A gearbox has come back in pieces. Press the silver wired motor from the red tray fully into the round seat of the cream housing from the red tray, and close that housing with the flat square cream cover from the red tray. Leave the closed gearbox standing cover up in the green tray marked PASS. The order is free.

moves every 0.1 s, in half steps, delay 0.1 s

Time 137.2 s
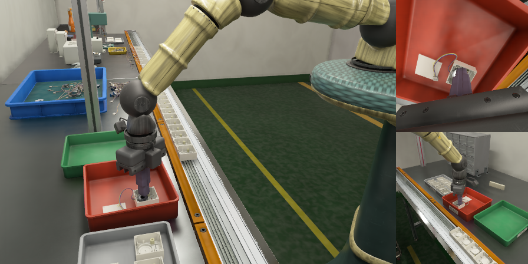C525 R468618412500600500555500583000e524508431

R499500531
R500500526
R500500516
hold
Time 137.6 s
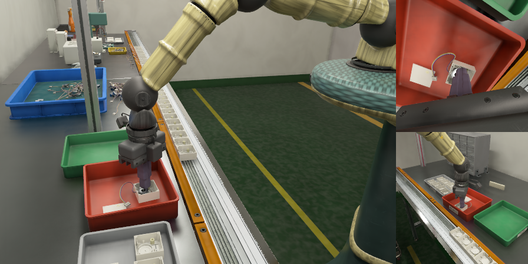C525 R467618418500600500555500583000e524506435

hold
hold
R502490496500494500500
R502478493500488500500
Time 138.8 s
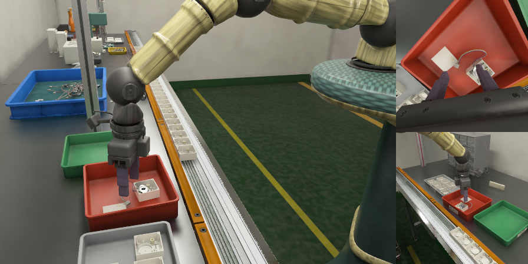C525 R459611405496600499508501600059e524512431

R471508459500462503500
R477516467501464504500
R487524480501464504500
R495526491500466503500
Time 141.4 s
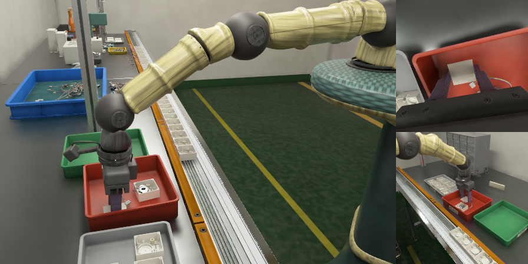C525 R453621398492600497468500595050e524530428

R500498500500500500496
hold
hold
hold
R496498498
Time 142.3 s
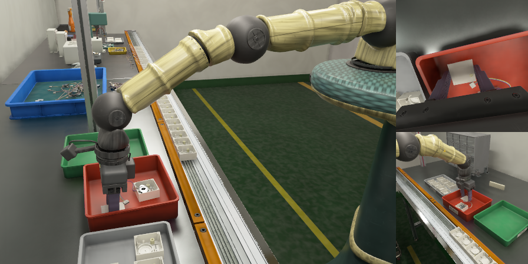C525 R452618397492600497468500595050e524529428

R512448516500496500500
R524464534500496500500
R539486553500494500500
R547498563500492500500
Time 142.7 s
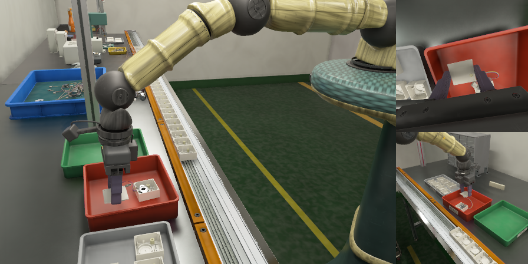C525 R456610402491600497465500594050e523511433

R548502564499492498500
R541506552499494498500
R527508535502494499500
R515508519
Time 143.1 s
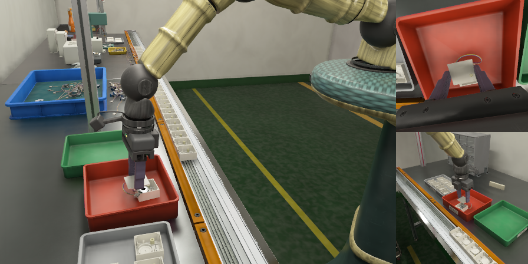C525 R465611414492600496460500592050e523500440

hold
hold
R507506502
R512514503
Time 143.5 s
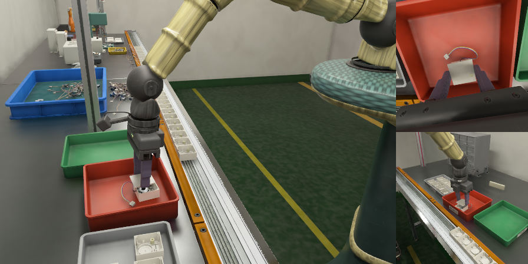C525 R466612416492600497459500591050e523500441

R511516501
R506512501
hold
R500502500
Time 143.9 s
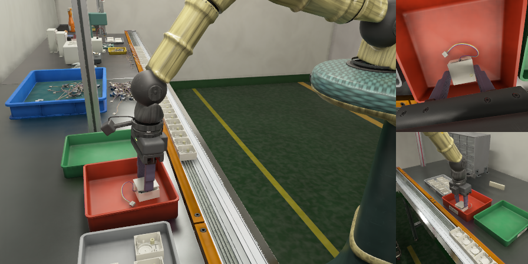C525 R468615416492600497459500591050e523501440

hold
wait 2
R500500500
R500504500
R500508500
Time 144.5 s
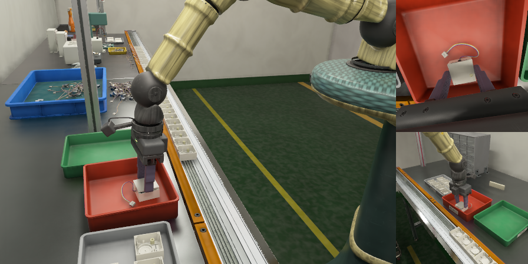C525 R468616416492600497459500591050e523502440

hold
hold
R500500500500500500510
R500498500500500500508
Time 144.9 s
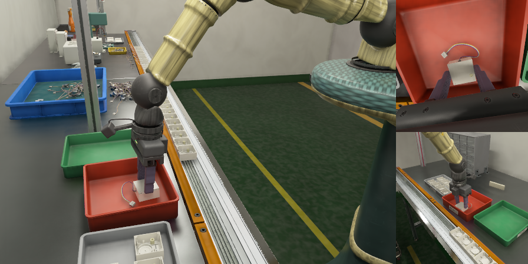C525 R468616416492600497459500591060e523502440

hold
R500496500
R502492499499500498500
R502488499500500497500
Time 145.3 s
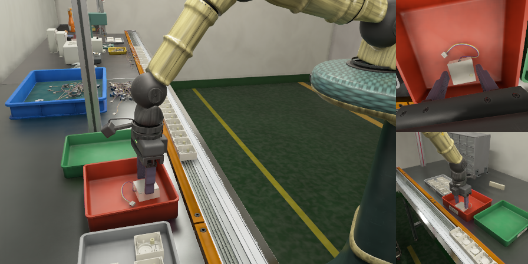C525 R468615416493600496459500591058e523502441

R501488502502500496500
R501492502503500495464
R501496502504500492500
R504500502504500492500
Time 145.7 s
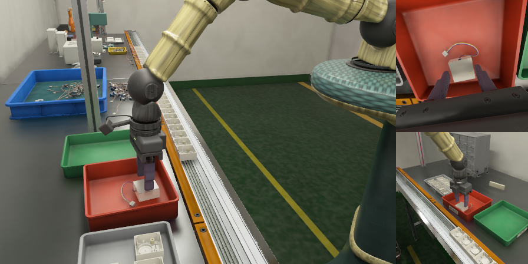C525 R468614416497600498459500591032e523502440

R503502500
R500504500502500496500
R500504500
hold
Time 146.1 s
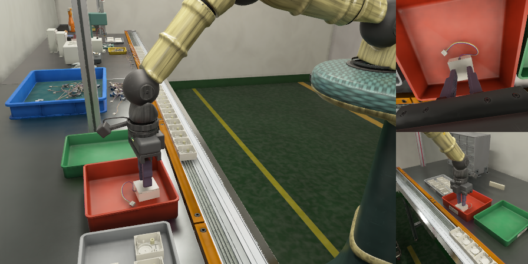C525 R468614416500600500459500591022e523504440

hold
hold
R501506502
R501516502
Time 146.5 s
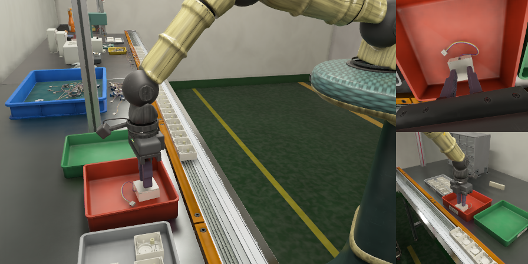C525 R468615416500600500459500591022e523504440

R503520500
R502522499
R500526500
R500530500
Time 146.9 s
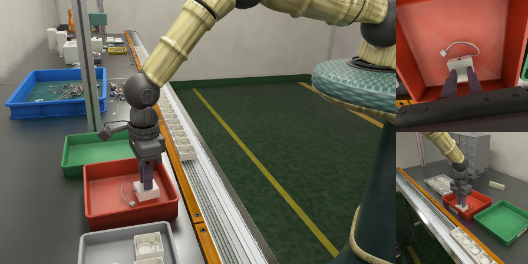C525 R468616416499600500459500591022e522506440

hold
hold
R502512499
R502494499
R502488499
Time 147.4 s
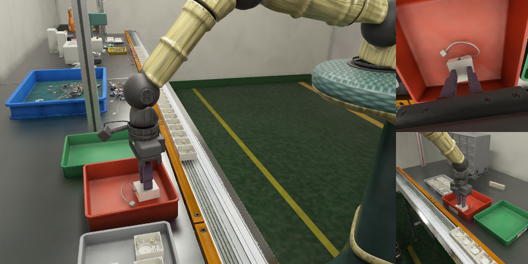C525 R468616416500600500459500591022e522505440

R500484500498500501539
R501490502
R500498500500500500500
R500500500
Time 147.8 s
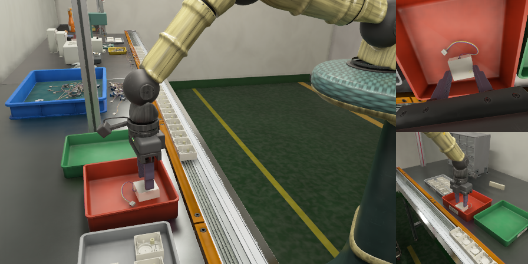C525 R468614416500600500459500591061e523504440

R500500500
R501508502
R503518500
R500524500
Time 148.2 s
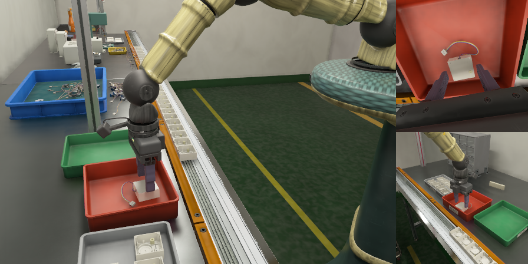C525 R469615416500600500459500591061e522505440

R499522498
R500514500
hold
hold
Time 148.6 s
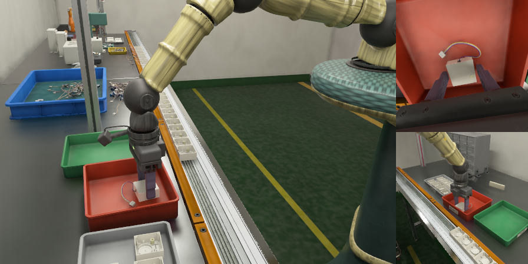C525 R468619416500600500459500591061e522508440

hold
R500500500500500500496
hold
R500500500500500500496
hold
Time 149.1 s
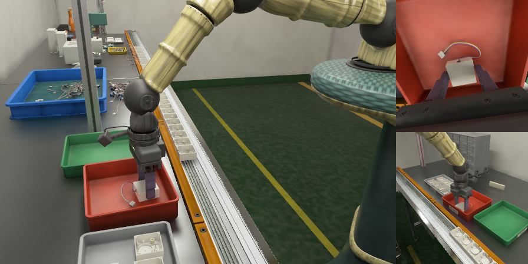C525 R468619416500600500459500591054e522508440

R500500500500500500496
hold
R502500499500500500496
hold
R500490500
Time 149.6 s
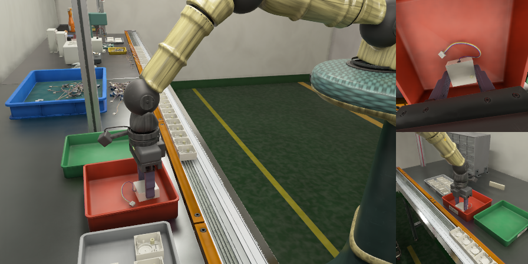C525 R468619416500600500459500591051e522508439

R500476500
R501454502
R501430502
R495414509e512442521
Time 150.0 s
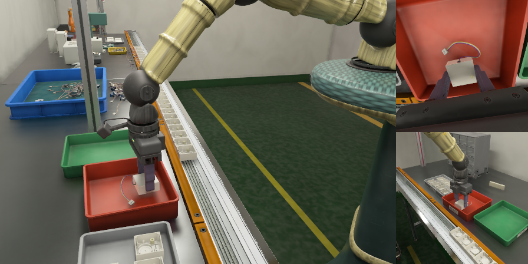C525 R468610416500600500459500591051e523500440

R484412528500502500500
R472432555500506500500
R458464579500508500500
R447488595500508500500
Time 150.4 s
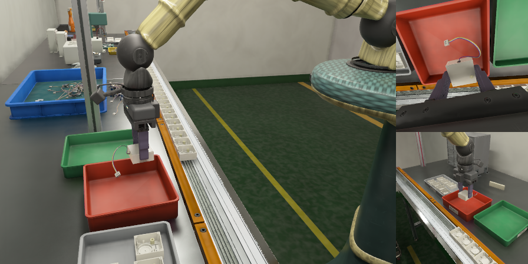C525 R463596427499600500462500593051e524493449

R444498600500506500500
R445500599500506500500
R447500598500508500500
R449510594500508500500
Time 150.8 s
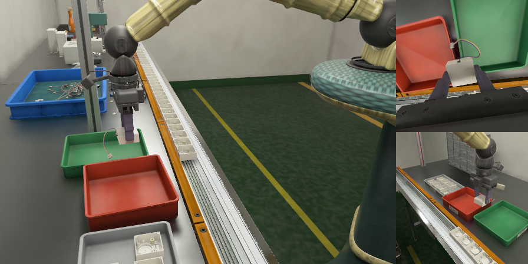C525 R451596449500600499467501595051e520502460

R453528586501506502500
R467550564501506502500
R485568532
R497566510
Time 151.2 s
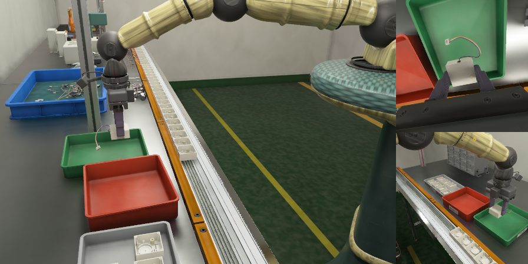C525 R444606462500600500471500596051e518519466

R500550500
R500526500
R503510500
hold
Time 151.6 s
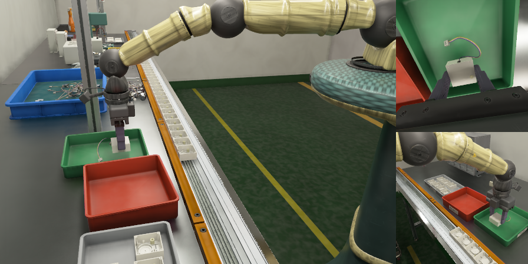C525 R444613462500600500471500596051e517525465

hold
hold
R500510500
R500520500
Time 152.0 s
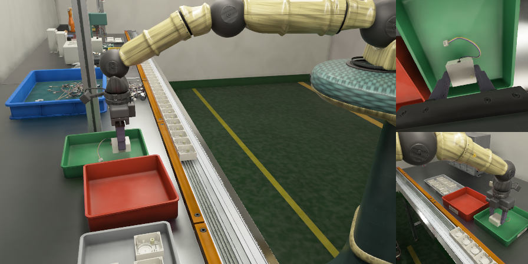C525 R444613463500600500471500596051e517525466

R502528499
R500524500
R503520500
R500512500
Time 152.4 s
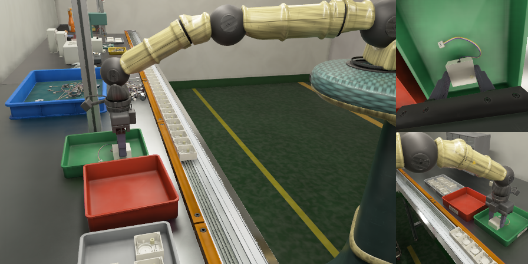C525 R445619462500600500471500596051e517530465

hold
R500504500
hold
hold
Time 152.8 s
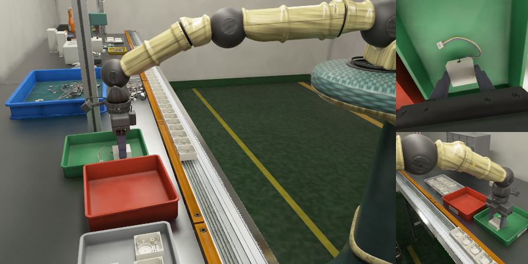C525 R445619462500600500471500596051e518531465

hold
R500502500500500500514
R500500500
hold
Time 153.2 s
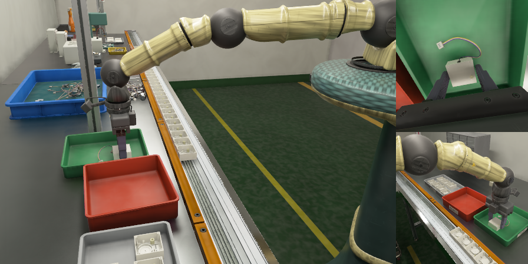C525 R445619462500600500471500596065e518531465

R500494500
R500482500
R500466500
R503440500
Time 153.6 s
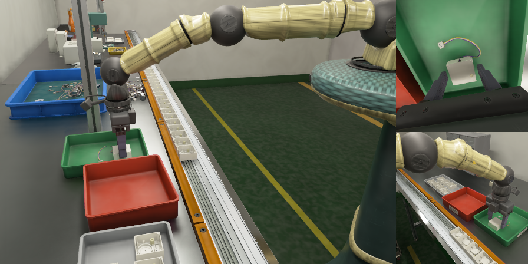C525 R444616462500600500471500596065e517528465

R508420504
R521412507
R533418510
R533436510
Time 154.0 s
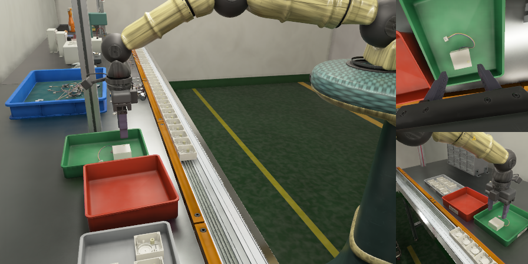C525 R448599464499600500471500596065e520506468

R526456507
R514480504
R506494501
hold
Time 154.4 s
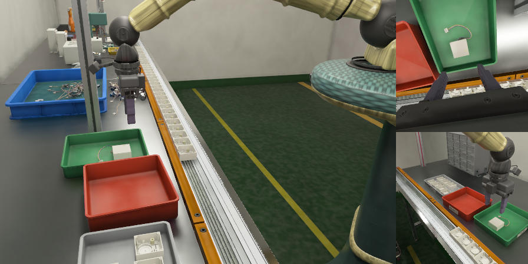C525 R452593465500600500471500596065e522498470

hold
hold
hold
hold
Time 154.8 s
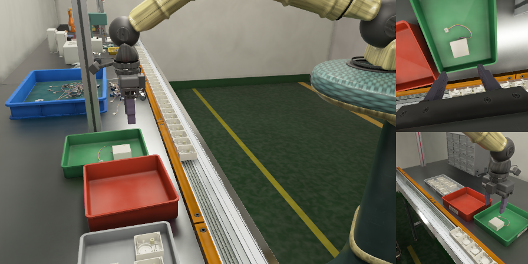C525 R452593465500600500471500596065e522498470

hold
R500498500
hold
hold
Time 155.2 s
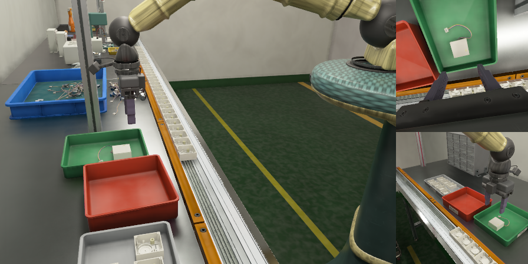C525 R452593465500600500471500596065e522498470

done
